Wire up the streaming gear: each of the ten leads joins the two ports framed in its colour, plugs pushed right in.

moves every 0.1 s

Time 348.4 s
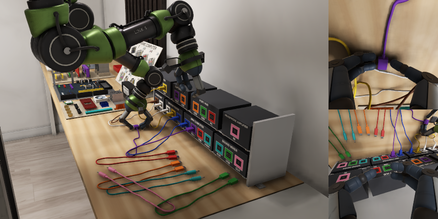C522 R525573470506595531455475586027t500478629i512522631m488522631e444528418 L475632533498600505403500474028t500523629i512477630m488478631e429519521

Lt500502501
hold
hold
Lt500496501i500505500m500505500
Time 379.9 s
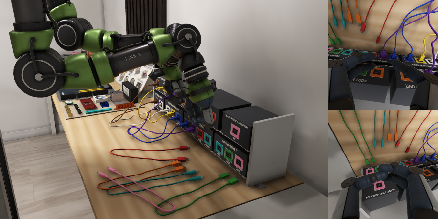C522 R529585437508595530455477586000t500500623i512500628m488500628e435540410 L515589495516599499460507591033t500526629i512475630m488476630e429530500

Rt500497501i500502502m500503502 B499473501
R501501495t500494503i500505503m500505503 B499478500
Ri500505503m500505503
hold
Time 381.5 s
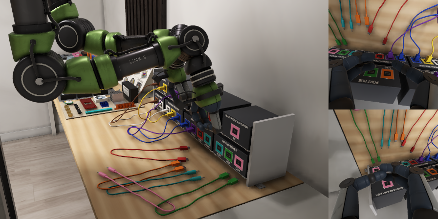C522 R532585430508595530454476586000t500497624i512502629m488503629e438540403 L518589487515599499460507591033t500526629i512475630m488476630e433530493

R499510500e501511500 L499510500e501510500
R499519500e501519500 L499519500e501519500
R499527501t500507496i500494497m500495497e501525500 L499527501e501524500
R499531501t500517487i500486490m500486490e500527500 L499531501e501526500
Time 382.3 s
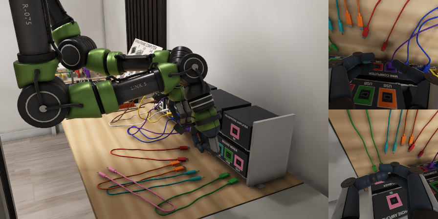C522 R533602430508595530454476586000t500500622i512500627m488500627e438554403 L518606487515599499460507591033t500526629i512475630m488476630e433544493

R498519500t500504497i500497499m500497499e502526500 L499519500e500526500
R499511500t500500499i500500501m500500501e502519501 L499511500e500518500
Rt500497502i500503502m500503502
Rt500494504i500506504m500506504
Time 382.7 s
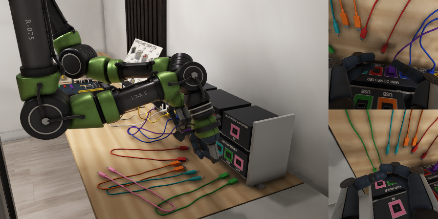C522 R533606430508595530454476586000t500498623i512501628m488501628e438561403 L518610487515599499460507591033t500526629i512475630m488476630e433552493

Rt500494503
hold
R499500501
Rt500508495i500493496m500493496
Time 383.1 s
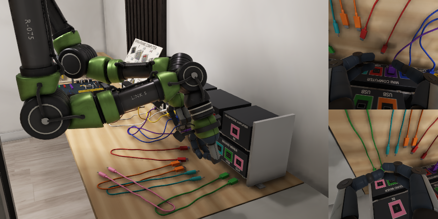C522 R532606430508595530454476586000t500493626i512506631m488506631e438561403 L518610487515599499460507591033t500526629i512475630m488476630e433551493

R499500501t500517486i500485489m500485489 L499500501
Rt500522480i500480484m500480484
Rt500516486i500486489m500486489
Rt500511491i500490494m500491494
Rt500507495i500494497m500494497
Rt500504497i500497499m500497499 L500500499t500499499i500501500
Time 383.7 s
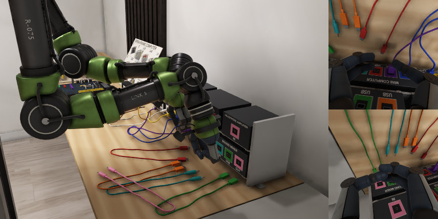C522 R532606430508595530454476586000t500500622i512500627m488500627e438561403 L518610487515599499460507591033t500526629i512475630m488476630e433551493

Rt500501500i500500501m500500501 L503502496500500501500t500495498i500503499m500503499
Rt500497502i500502502m500503502 L507505492501499502500t500498499i500501500m500501500
Rt500494504i500505504m500505504 L512509487501498503500t500500501
Rt500494503i500505503m500505503 L513514485501497505500m500499501
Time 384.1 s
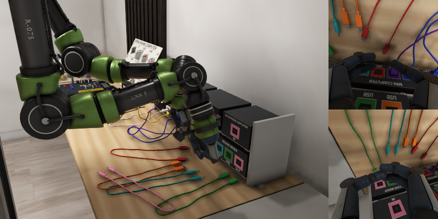C522 R532606430508595530454476586000t500498624i512502629m488502629e438561403 L520612485513599500459505591029t500523628i512477630m488477630e437549491

L510521489501497506500
L505527494501497506500
Rt500506496i500495497m500495497 L501530498501498505500
Rt500516488i500486491m500486491 L499530501
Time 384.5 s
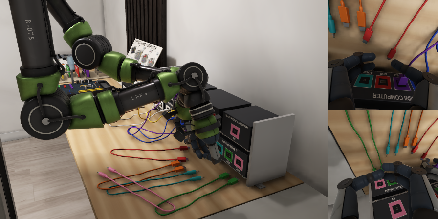C522 R533606430508595530454476586000t500494626i512505631m488505630e438561403 L523620482506600502455501589030t500524630i512477630m488477631e447542488

Rt500522480i500481485m500481485 L496527505
Rt500516486i500485489m500485489 L494522510
Rt500511491i500490494m500490494 L492513514
Rt500507495i500494497m500494497 L492505515
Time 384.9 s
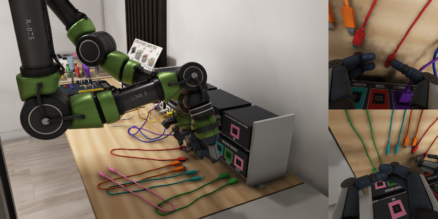C522 R533606430508595530454476586000t500500622i512500627m488500627e438561403 L522628484505600502455500589030t500524630i512477630m488477631e449541488

Rt500504497i500496499m500497499 L493501513
Rt500501499i500499500m500499500 L495501510
Rt500497502i500502502m500503502 L497505506t500501500
Rt500494504i500505504m500505504 L498509503
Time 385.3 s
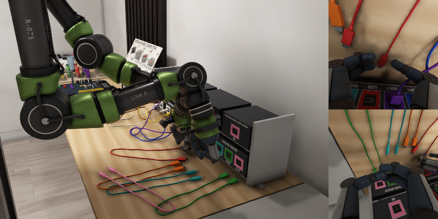C522 R532606430508595530454476586000t500498623i512501628m488501628e438561403 L520629488505600502455500589030t500524630i512477630m488477631e447543490

Rt500494503i500505503m500505503 L498510501
Ri500505502 L498509500
Ri500503501 L499505500500500500500
Rt500507496i500495497m500495497
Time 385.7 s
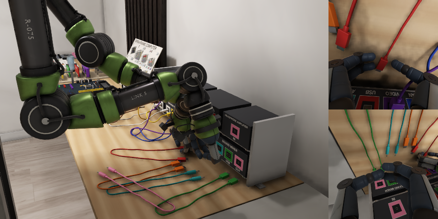C522 R532606430508595530454476586000t500493626i512506631m488506631e438561403 L520632488505600503455500589031t500525629i512477630m488477631e448542490

Rt500517487i500486490m500486490
Rt500522480i500480484m500481485
Rt500516486i500485489m500485489
Rt500511491i500490494m500490494 Lt500499502i500502501m500503500
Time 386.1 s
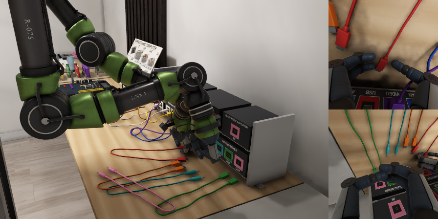C522 R532606430508595530454476586000t500500622i512500626m488500626e438561403 L520632488504600503455499589031t500525628i512477630m488477631e449541489

Rt500507495i500494497m500494497 Lt500496501i500504501m500505500
Rt500504497i500496499m500496499 L499501500
Rt500501500i500499501m500499501 Lt500496501i500505500m500505500
Rt500497501i500502502m500502502 L498501500t500496501i500505500m500505500
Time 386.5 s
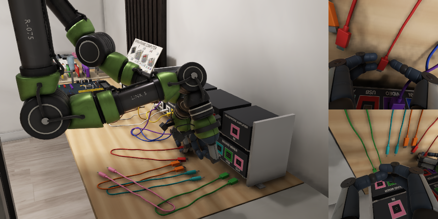C522 R532606430508595530454476586000t500499623i512501628m488501628e438561403 L520632488504600503455499589023t500521629i512481631m488481631e449541489

Rt500494503i500505503m500505503 Lt500496501i500505500m500505500
Rt500494503i500505503m500506503 Lt500496500i500505500m500505500
Ri500505503 Lt500495500i500505500m500505500
Lt500501501i500505500m500500499
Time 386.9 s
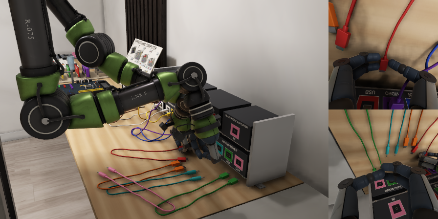C522 R532606430508595530454476586000t500494626i512505631m488506631e438561403 L520632488504600503455500589014t500518629i512487631m488486631e448542490

Rt500507496i500495497m500494497 Li500505500m500499500
Rt500517487i500486490m500486490 Li500505500
Rt500522480i500480484m500480485 L499501500t500499500i500501499m500501499
Rt500516486i500485489m500485489 Lt500494497i500504497m500505497
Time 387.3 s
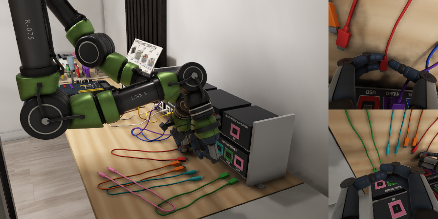C522 R532606430508595530454476586000t500500623i512501627m488501627e438561403 L520632488505600503455500589013t500518629i512491631m488486631e448542490

Rt500511491i500490494m500490494 Lt500489494i500507495m500509496
Rt500507495i500493497m500494497 Lt500487493i500509495m500510496
Rt500504497i500496499m500497499 Lm500509496
Rt500501499i500499500m500499500
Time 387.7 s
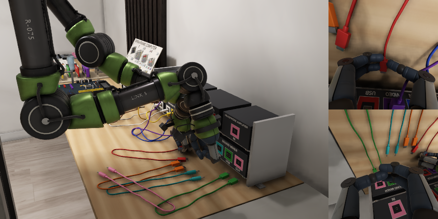C522 R533606430508595530454476586000t500500623i512500627m488500627e438561403 L520632488505600502455500589008t500515627i512492629m488488630e448542490

Rt500497501i500502502m500502502 Lm500509495
Rt500494504i500505504m500505504
Rt500494503i500506503m500506503
Rm500505503
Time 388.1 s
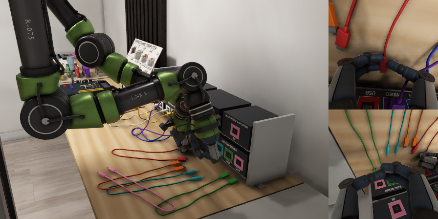C522 R532606430508595530454476586000t500495625i512505631m488505631e438561403 L520632488505600502455500589008t500515627i512492629m488488630e448542490

Ri500503501 L499498500
Rt500507496i500494496m500494496 L499493500
Rt500516488i500486490m500486490 L499486499
Rt500522481i500480485m500480485 L499475496498502498500
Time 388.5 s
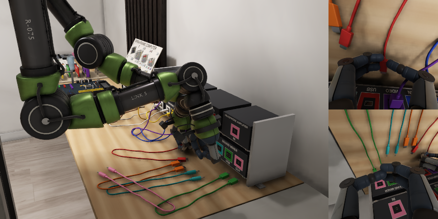C522 R533606430508595530454476586000t500499623i512502628m488502628e438561403 L520629488505600502455500589007t500514627i512492629m488488630e447543490

Rt500516486i500485489m500485489 L500468492496503497500
Rt500511491i500490494m500490494 L503465488494505496500
Rt500507495i500494497m500494497 L507471489494506497500
Rt500504497i500497499m500497499 L512484495
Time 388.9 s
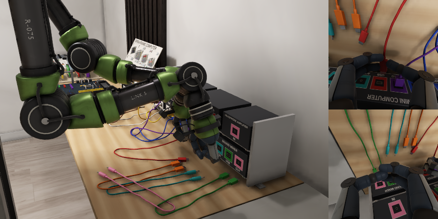C522 R532606430508595530454476586000t500500623i512500627m488500627e438561403 L522619484509600496460508591007t500514627i512492629m488488630e441547491

Rt500501499i500500501m500500501 L514496501
Rt500497501i500503502m500503502 L510501503
Rt500494504i500505504m500505504 L504501502500500499500
Rt500494503i500505503m500505503
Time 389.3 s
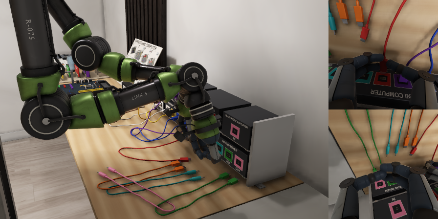C522 R533607430508595530455476586000t500497624i512503630m488503630e438561403 L525619485509599495461508592007t500514627i512492629m488488630e444545491

hold
hold
Rt500507496i500495497m500495497 L501500502498501500500
Rt500516487i500486490m500486490 L504500504495502500500
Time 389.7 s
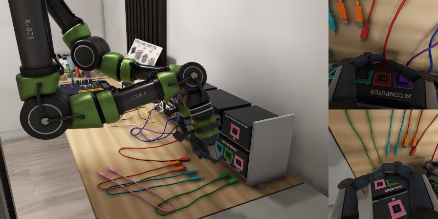C522 R532606430508595530454476586000t500496625i512504630m488504630e438561403 L525619485509599494462509592007t500514627i512492629m488488630e444545491

Rt500522480i500480485m500481485 L506499505494502500500
Rt500517485i500484488m500485488 L507498505
Rt500512490i500489493m500489493 L506498504497501500500
Rt500508494i500493496m500493496 L505499503
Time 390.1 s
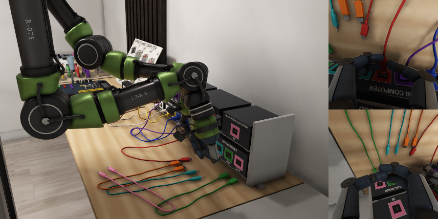C522 R533606430508595530454476586000t500500622i512500627m488500627e438561403 L528619486509599488463514592007t500514627i512492629m488488630e446544492

Rt500505497i500496499m500496499 L504499503
Rt500502499i500499500m500499500 L505499503
Rt500498501i500502502m500502502 L505499503
Rt500495503i500505503m500504503 L504499503
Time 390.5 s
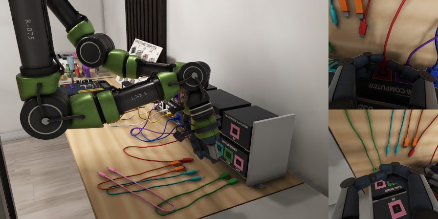C522 R532606430508595530454476586000t500498623i512501628m488502628e438561403 L530619487509599488464515592007t500514627i512492629m488487630e448542493

Rt500494504i500506504m500505504 L505499503
Rt500494503i500505503m500505503 L506499504
hold
Rt500503498i500497498m500498498
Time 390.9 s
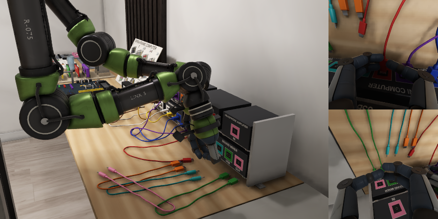C522 R532606430508595531454476586000t500493626i512506631m488506631e438561403 L530619487509599488464514592007t500514627i512492629m488487630e449541493

Rt500514490i500488492m500488492
Rt500522481i500481485m500481485
Rt500518485i500484488m500484488
Rt500513490i500489493m500489493
Rt500508493i500493496m500493496 L505498503
Rt500505496i500495498m500495498
Rt500502499i500498500m500498500 L506498504
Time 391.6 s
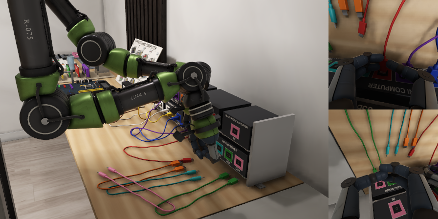C522 R532606430508595530454476586000t500500623i512501627m488501627e438561403 L530619487509599488464514592007t500514627i512492629m488487630e449541493

Rt500498501i500501502m500501502 L507497504
Rt500495503i500504503m500504503 L508497505
Rt500494503i500505503m500505503 L509497505
hold
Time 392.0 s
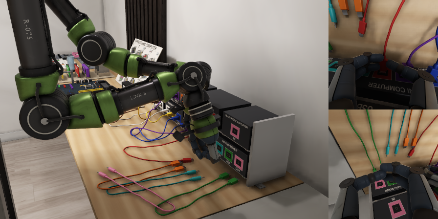C522 R532606430508595531454476586000t500497624i512502629m488503629e438561403 L530619487508599488464514592007t500514627i512492629m488487630e450541493

Ri500504502
Rt500503498i500498498m500498498
Rt500514490i500489492m500489492
Rt500521482i500481486m500482486
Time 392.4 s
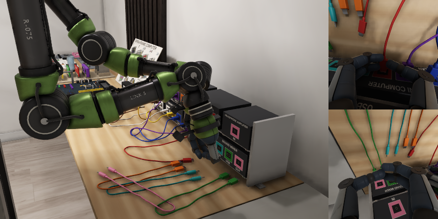C522 R532606430508595531454476586000t500495625i512505630m488505630e438561403 L531619487509599488464514592007t500514627i512492629m488487630e450541493

hold
Rt500512490i500488493m500489493 L507498504t500488493i500510495m500512494
Rt500508493i500493496m500492496 L508498505t500486491i500512494m500514493
Rt500505496i500496498m500496498 L509498505
Rt500502499i500499500m500498500 L510498506t500485491i500512493m500514492
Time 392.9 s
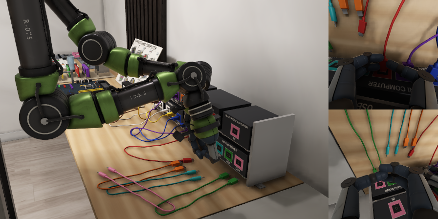C522 R532606430508595531454476586000t500500622i512500627m488501627e438561403 L531619487509599488464514592007t500514627i512492629m488487630e450541493

Rt500498501i500502502m500502502 L512498506
Rt500495503i500505503m500504503 L513497507
Rt500494503i500505503m500505503 L514497507
Rt500494503i500505503m500505503
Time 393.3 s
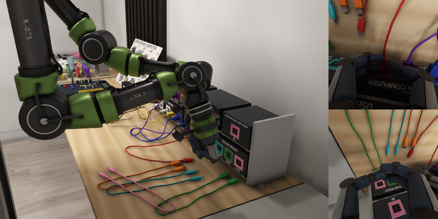C522 R532606430508595531454476586000t500497624i512503629m488503629e438561403 L532619488509599488464514592007t500513627i512492629m488487630e451540493

hold
Rt500503499i500497499m500497499
Rt500514490i500488492m500488492
Rt500521481i500481485m500481485
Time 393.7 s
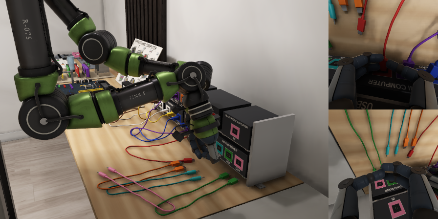C522 R532606430508595531454476586000t500495626i512505631m488505631e438561403 L532619488510599488464514592007t500513627i512492629m488487630e451540493

Rt500518484i500484487m500484487
R500498497t500513490i500489493m500489493 L507498504
R499495489t500508494i500493497m500493497 L500499501
R497489477t500505496i500495498m500496498 L497500500t500487492i500510494m500512493
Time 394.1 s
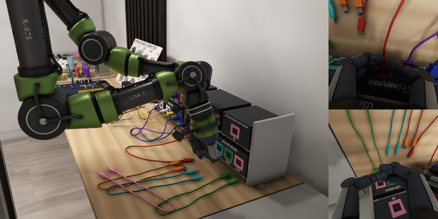C522 R532605428508595531454476586000t500500623i512501627m488501627e438561403 L532618488510599488464515592007t500513627i512492629m488487630e450541493

R495484465t500502499i500498500m500498500 Lt500495497i500502498m500505497
R493480457t500498501i500501502m500502502 L496496499t500504501i500492501m500496499
R491479455t500495503i500504503m500504503 L494487498500500501500t500508503i500488502m500493500
R492480460t500494503i500505503m500505503 L490480491501501501500t500506503m500495500
